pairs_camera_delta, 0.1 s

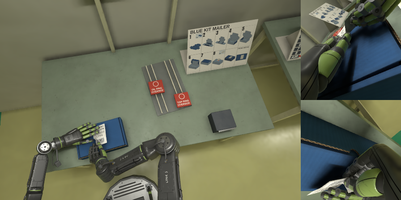R -274 238 1013, -31 -75 59, -32 66 67, 0, tips 14 44 124, 21 51 125, 4 49 125, -13 47 122, -27 49 109. L -365 220 1090, 35 14 93, -82 52 23, 30, tips 56 -104 74, 27 -143 97, 5 -154 101, -17 -145 97, -40 -123 85. Base. Camera 1945, 0 -34 -94

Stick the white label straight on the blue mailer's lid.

R: position x=+0 y=+0 z=+0 rotation rx=-0.2 ry=-0.1 rz=+0.0 thumb thumb_x=+1 thumb_y=+10 thumb_z=-4 index index_x=-1 index_y=-9 index_z=-4 middle middle_x=+0 middle_y=-3 middle_z=-1 little little_x=+0 little_y=+0 little_z=+0 | L: position x=-3 y=+8 z=+15 rotation rx=-0.6 ry=-1.4 rz=+0.5 thumb thumb_x=+0 thumb_y=+0 thumb_z=+0 index index_x=-1 index_y=+0 index_z=+0 middle middle_x=+0 middle_y=+0 middle_z=+0 ring ring_x=+0 ring_y=+0 ring_z=-1 little little_x=+0 little_y=-1 little_z=-1 | base forward=+0 left=+0 turn_left=+0.0
